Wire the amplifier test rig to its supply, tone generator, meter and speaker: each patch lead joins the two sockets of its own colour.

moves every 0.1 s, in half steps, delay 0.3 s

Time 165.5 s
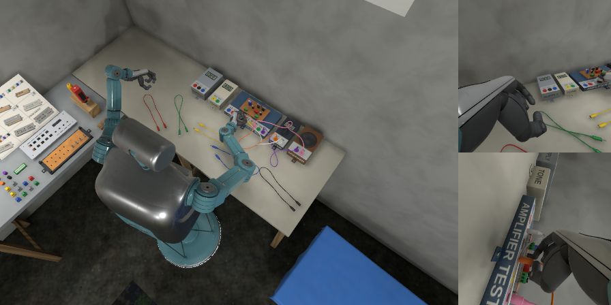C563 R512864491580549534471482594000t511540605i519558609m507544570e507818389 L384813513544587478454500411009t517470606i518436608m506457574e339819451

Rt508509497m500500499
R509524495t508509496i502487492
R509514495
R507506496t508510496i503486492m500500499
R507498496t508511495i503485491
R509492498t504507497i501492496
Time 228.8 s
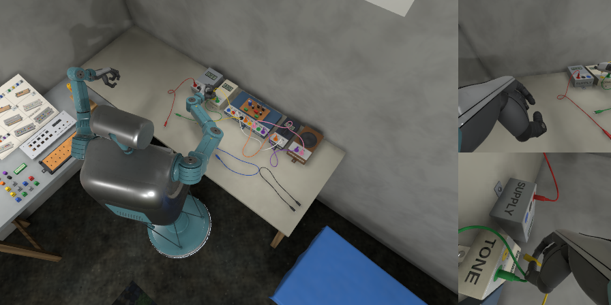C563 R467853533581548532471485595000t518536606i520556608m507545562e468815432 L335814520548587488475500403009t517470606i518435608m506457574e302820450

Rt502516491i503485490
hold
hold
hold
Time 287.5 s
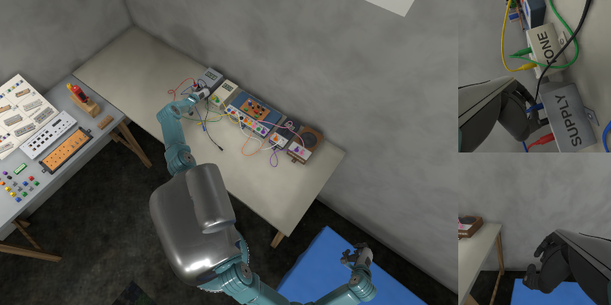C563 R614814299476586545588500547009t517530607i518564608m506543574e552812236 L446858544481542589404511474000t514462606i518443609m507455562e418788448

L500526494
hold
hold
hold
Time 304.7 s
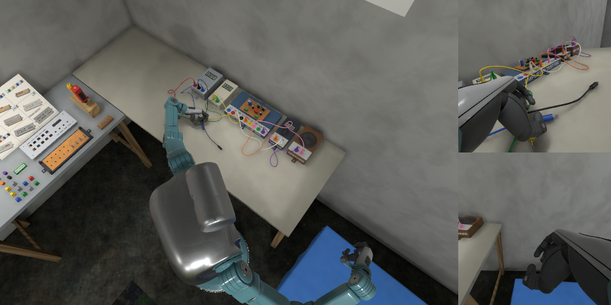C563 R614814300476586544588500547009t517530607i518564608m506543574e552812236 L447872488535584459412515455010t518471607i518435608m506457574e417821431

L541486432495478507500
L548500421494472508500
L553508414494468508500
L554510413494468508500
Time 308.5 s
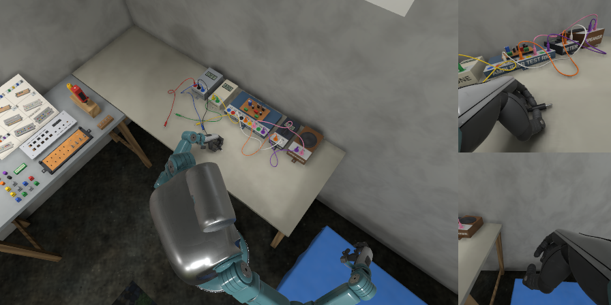C563 R614814300476586544588500547009t517530607i518564608m506543574e552812236 L473880450539587469438500422001t518466606i519443608m506456571e407841383

L500472500t500498499
L500466500
L500472500
L500486500
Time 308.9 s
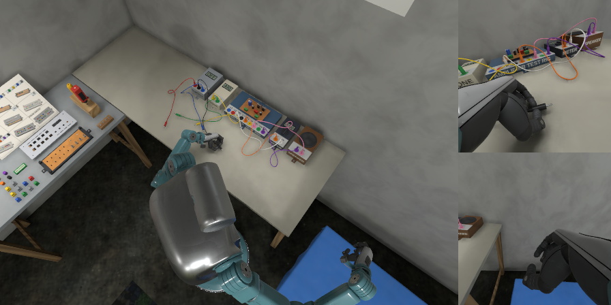C563 R614814300476586544588500547009t517530607i518564608m506543574e552812236 L473876450539587469438500422001t518466606i519443607m507456568e405839384

hold
hold
L501496502500502500500
L505474506507502505500t500496498i501504498
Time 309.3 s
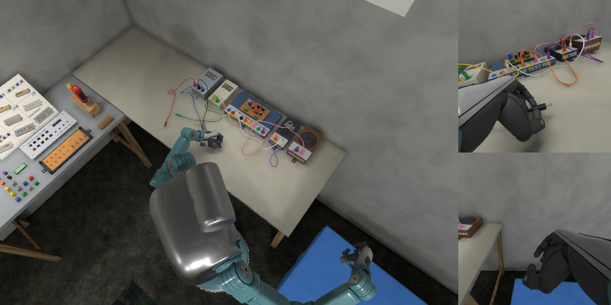C563 R614814300476586544588500547009t517530607i518564608m506543574e552812236 L473872450539587469438500422001t518466606i519443607m507456568e404839384

L512450514515502511500t500494497i501506497m500499499
L525442531524504519500t500493497m500500497
L539448548534506524500i501506497m500500497
L546456556541506528500t500493497m500500497
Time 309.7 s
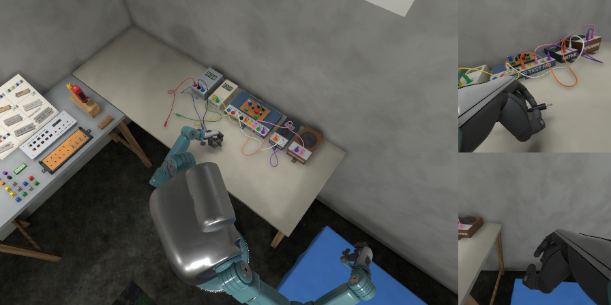C563 R614814300476586544588500547009t517530607i518564608m506543574e552812236 L474867451535590473437501423001t518466606i519444607m507456567e403838387

L545464554542504530500m500499498
L543468553543504531500
L542470551543506531500
L541472550545506533500
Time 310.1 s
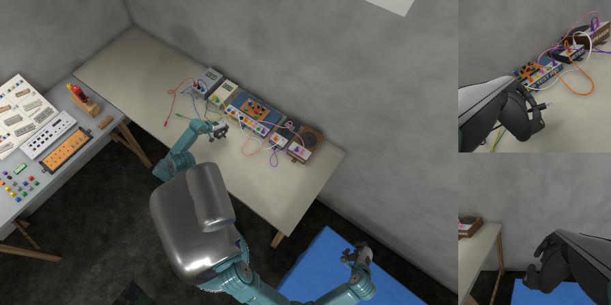C563 R614814300476586544588500547009t517530607i518564608m506543574e552812236 L482858463516599498433509427001t518465606i519444607m507456564e408837401

L539474548546506531500
L539476548546506531500
L539476548545508533500t500492496i501507497m500500499
L541476550543506531500t500493496i501506497
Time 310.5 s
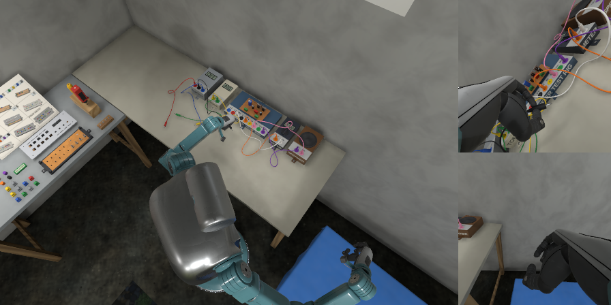C563 R614814300476586544588500547009t517530607i518564608m506543574e552812236 L490851475493595529427515433001t518465606i519444607m507455563e415835413

L540474552543506531500
L543474555543506531500
L544480560542506530500t500492496i501507496
L543502558538506525500t500490495i501508495
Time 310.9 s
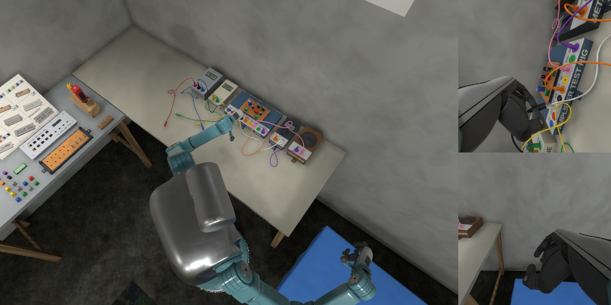C563 R614814300476586544588500547009t517530607i518564608m506543574e552812236 L496846485477580555421517441001t518465606i519444607m507455563e422833420

L538530552533506522500t501489495i502510495
L522558531519504513500t501487493i502511494
L509574511t501486492i502513493
L500570500t501485491i502514491
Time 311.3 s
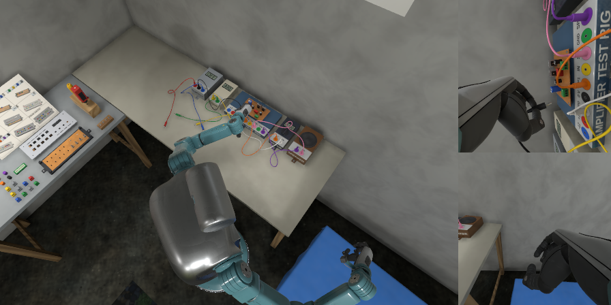C563 R614814300476586544588500547009t517530607i518564608m506543574e552812236 L506845499464552577415516450000t518465606i519444607m507455562e434830427

L499554498t501489494i501511494
L499530498t501493496i499506496
Li500506497
L500502500
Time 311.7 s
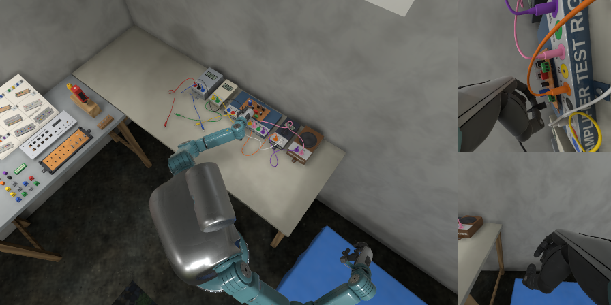C563 R614814300476586544588500547009t517530607i518564608m506543574e552812236 L507857501464549579414516451000t517465606i521444607m507455562e436833424

hold
L500500500
hold
L500500500501500502500
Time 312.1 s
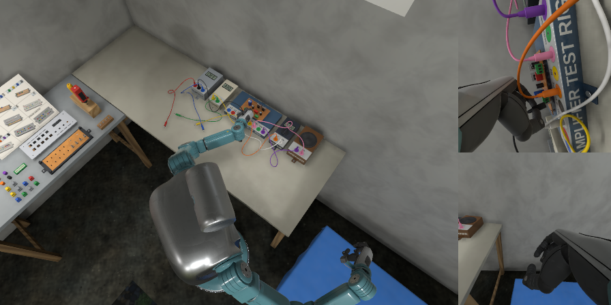C563 R614814300476586544588500547009t517530607i518564608m506543574e552812236 L507859501464550579414516451000t518465606i519444608m507455562e436834423

L496506498504502507500
L493512495506504513500
L489512491505504512500
L488506486
L489502488
L493502492
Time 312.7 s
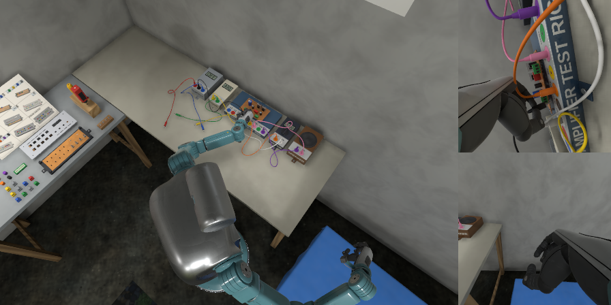C563 R614814300476586544588500547009t517530607i518564608m506543574e552812236 L506860500463546581413513453000t518465606i519444608m507455562e436834422

hold
hold
hold
L500504500
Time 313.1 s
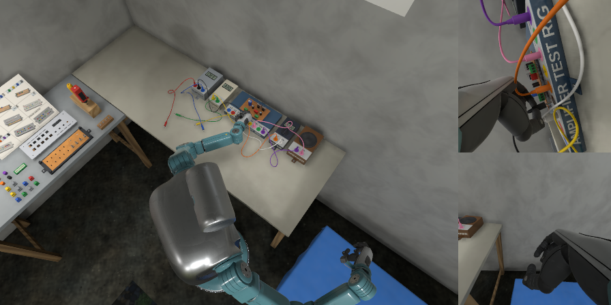C563 R614814300476586544588500547009t517530607i518564608m506543574e552812236 L504861498463544582412511454000t518465606i519444608m507455562e433834421

L500508500
L500512500
L500514500
hold
Li501507496
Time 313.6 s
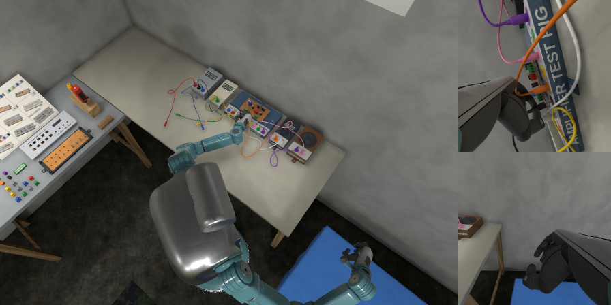C563 R614814300476586544588500547009t517530607i518564608m506543574e552812236 L504862498463544581412511454000t518465606i519444608m507455562e434835421

L500506500t501491496i502509495
Lt501489495i502510494
Lt502486492i503513492m500500501
L502508499t503478485i505520485
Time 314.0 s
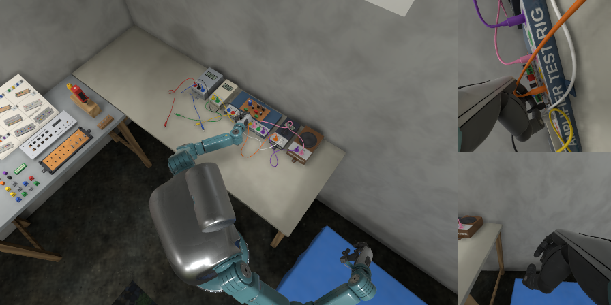C563 R614814299476586544588500547009t517530607i518564608m506543574e552812236 L504863498463544582412512454000t517465606i519444608m507455562e434835421

L503510497t504474481i506524481
L502514496t504474481
L500520497t504473481i506525480
L499522496m500500499
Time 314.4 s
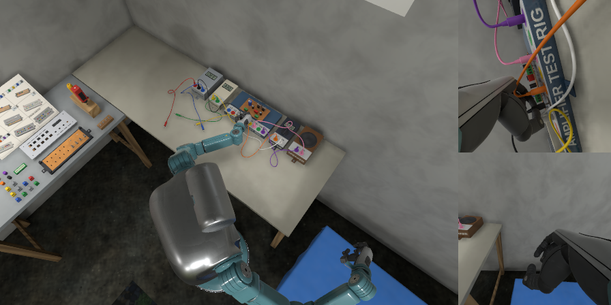C563 R614814300476586544588500547009t517530607i518564608m506543574e552812236 L504863498463544582412512454000t517465606i519444607m507455563e434835421

L498526494i506525479
L498530494
L497532497t507473480i506526478
hold
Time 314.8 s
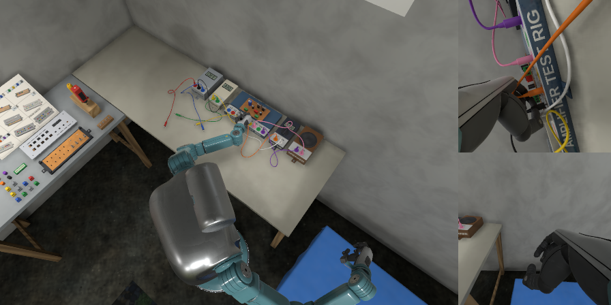C563 R614814299476586544588500547009t517530607i518564608m506543574e552812236 L504865498463544582412512454000t516464606i519444608m507455563e434836420

hold
hold
L495524494
L492524494
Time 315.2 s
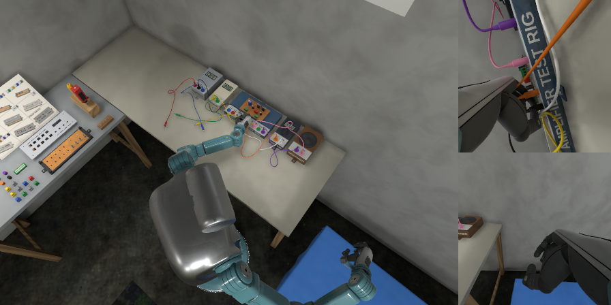C563 R614814299476586545588500547009t517530607i518564608m506543574e552812236 L504867498463544582412513454000t513462606i519443608m507455562e435836419

L492526497
L494526500
L497526500
L500526497
L500526494
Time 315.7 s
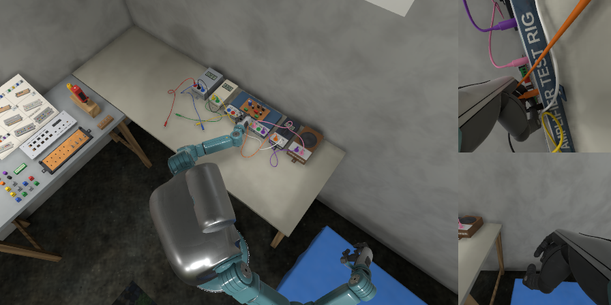C563 R614814299476586545588500547009t517530607i518564608m506543574e552812236 L504867498463544582412513454000t513462605i519443608m507455562e435836419

L498526491
L496526493
L496526495
hold
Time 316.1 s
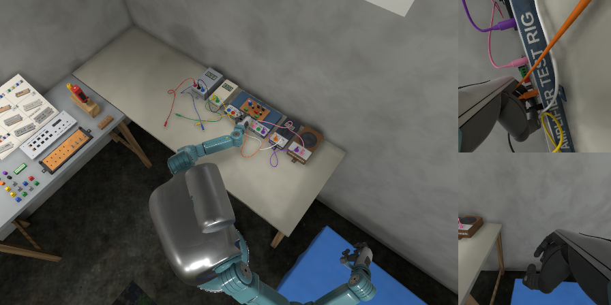C563 R614814299476586544588500547009t517530607i518564608m506543574e552812236 L504867497463544582412513454000t513462605i519443608m507455562e435836419

L496526495
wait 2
L496518495
L496508495
L496500495
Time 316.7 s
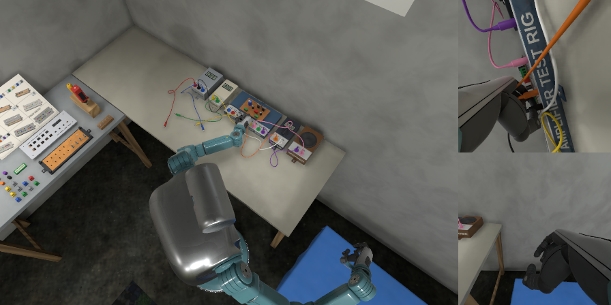C563 R614814299476586545588500547009t517530607i518564608m506543574e552812236 L504867497463544582412513454000t512462605i519443608m507455562e435836419

L496496495
hold
L496500495
hold
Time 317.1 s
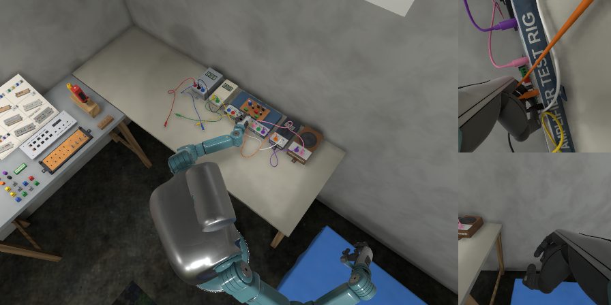C563 R614814300476586544588500547009t517530607i518564608m506543574e552812236 L504867497463545582412512454000t514462606i519443609m507455562e434836419

hold
Lt507476482i506525480m500500501
Lt505487492i503514490m500501505
Lt504502499i500499497m500502508
Lt503508501i499493499m500500506
Lt503509502i499493499m500500504
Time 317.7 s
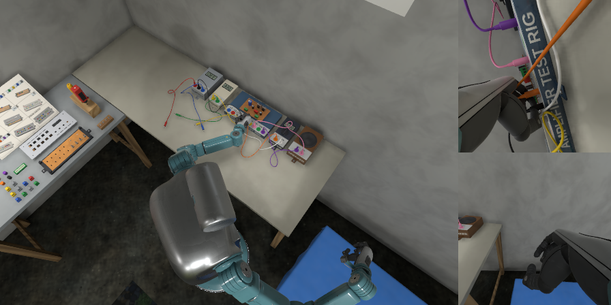C563 R614814300476586544588500547009t517530607i518564608m506543574e552812236 L504867497463544582412512454000t514462606i518443609m507456564e434836419

Lt501508501i499494500
L500500500t500502500i500498500m500500504
hold
L501492502i500501500
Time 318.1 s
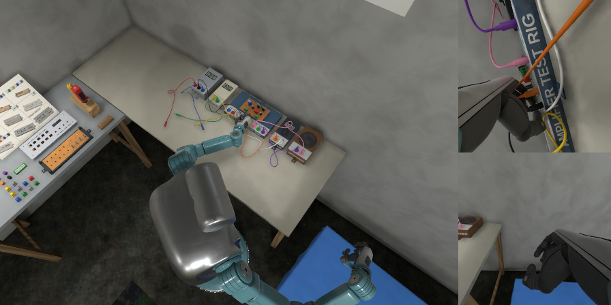C563 R614814300476586544588500547009t517530607i518564608m506543574e552812236 L504867497463544582412511454009t518470607i518436607m507456571e434836419

L500476500i500501500
L502464496
L505462488
L510468481
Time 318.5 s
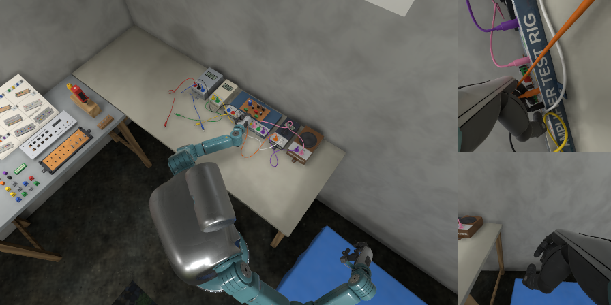C563 R614814300476586544588500547009t517530607i518564608m506543574e552812236 L504866497463544581412511454010t518471606i518435607m507456574e434836419

L513478473
L516488467
L515492466e506506495
L512494474i500501500
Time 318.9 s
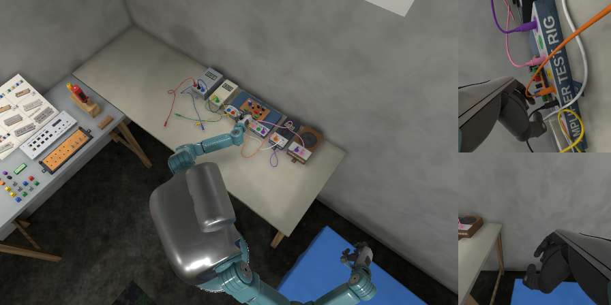C563 R614814300476586544588500547009t517530607i518564608m506543574e552812236 L505858494463544582412511454010t518471606i518435607m507456574e433835420

L507498486
hold
hold
hold
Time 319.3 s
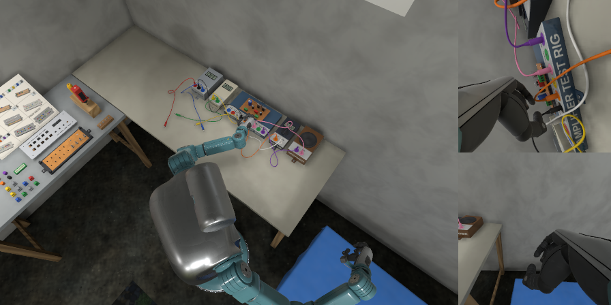C563 R614814300476586544588500547009t517530607i518564608m506543574e552812236 L508857488463544582412512454009t518470606i518436608m507456574e435837419

L496470501496502498500
L484444503488502495500
L454444508474500488500
L424462510463500485500
L411480511456502480500
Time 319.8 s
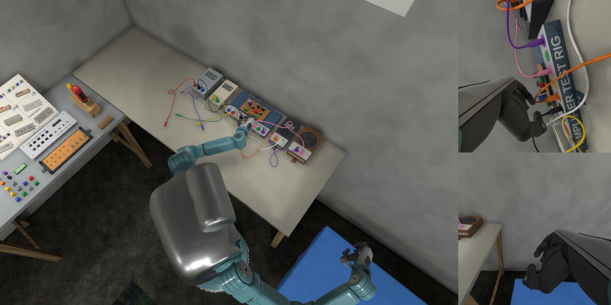C563 R614814300476586544588500547009t517530607i518564608m506543574e552812236 L507853488464546581412511454009t518470606i518436608m507456574e433835421

L410494512452504478500
L416504513451504477500
L418506513449502475500
L421508513448502477500
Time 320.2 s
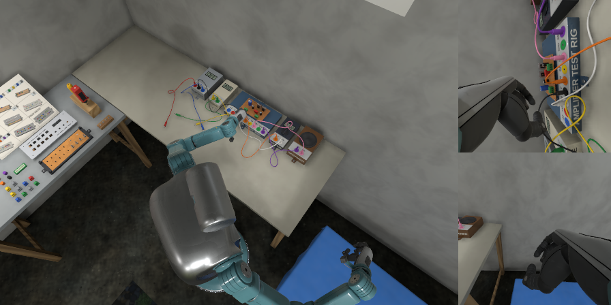C563 R614814300476586544588500547009t517530607i518564608m506543574e552812236 L495847489470567568413509452009t518470606i518436608m507456574e420829424

L421508513448502477500
L421510513448502477500
L421514513448502477500
L422518515448502477500
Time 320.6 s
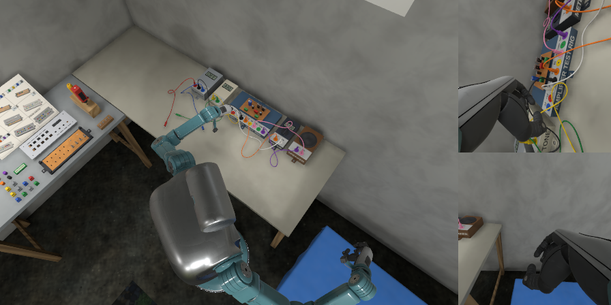C563 R614814300476586545588500547009t517530607i518564608m506543574e552812236 L476849491487593535412506452009t518470606i518436608m507456574e402820423

L422522515448502477500
L423530512451504477500
L426542509453504477500
L442558503456502480500
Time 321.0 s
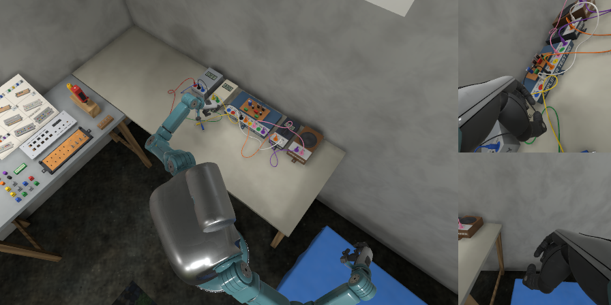C563 R614814300476586544588500547009t517530607i518564608m506543574e552812236 L461852493501600503413503452009t518470606i518436608m507456574e400817423

L459570496461502483500
L478570487472500490500
L493564482485500495500
L500542484493500498500
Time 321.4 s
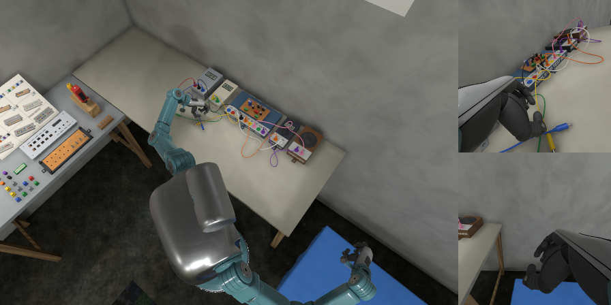C563 R614814300476586544588500547009t517530607i518564608m506543574e552812236 L447860493518593469412501453009t518470606i518436608m507456574e405813430

hold
L500504500
hold
hold
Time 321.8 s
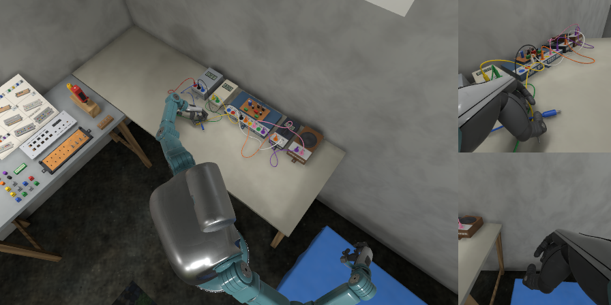C563 R614814300476586544588500547009t517530607i518564608m506543574e552812236 L445872490523587456411500454009t518470606i518436608m507456574e412814434

L502512487
L507526475498498501500
L507532475
L505530485
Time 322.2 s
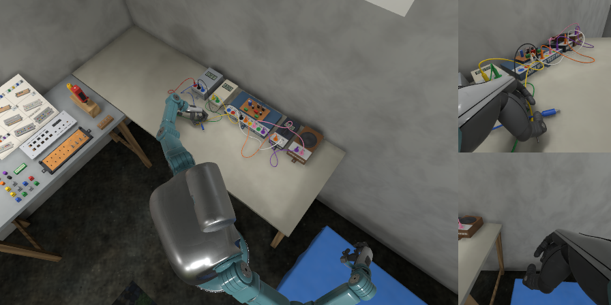C563 R614814300476586544588500547009t517530607i518564608m506543574e552812236 L445873490523587456411500454009t518470606i518436608m507456574e413814435

L503524492
L502520496
hold
hold
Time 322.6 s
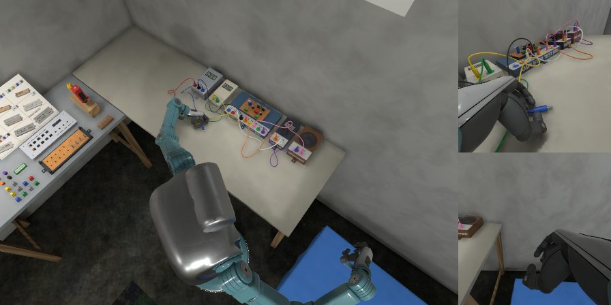C563 R614814300476586544588500547009t517530607i518564608m506543574e552812236 L446879485523587456412499453009t518470606i518436608m507456574e412819430

hold
Lm499500501
Lt500498500i500502500
Lt500495500i501504500
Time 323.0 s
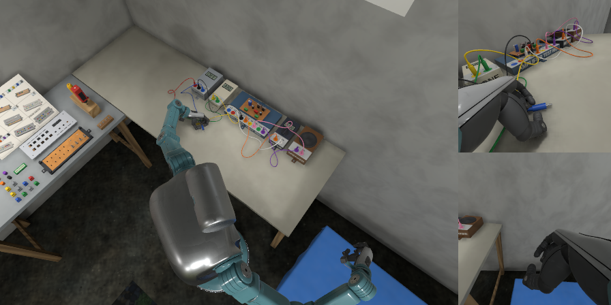C563 R614814299476586544588500547009t517530607i518564608m506543574e552812236 L447880485523587456412500453009t518470606i518436607m507456574e412819431

hold
L499506498i500504500
Lt499498500i500504500
Lt499498500i500504500
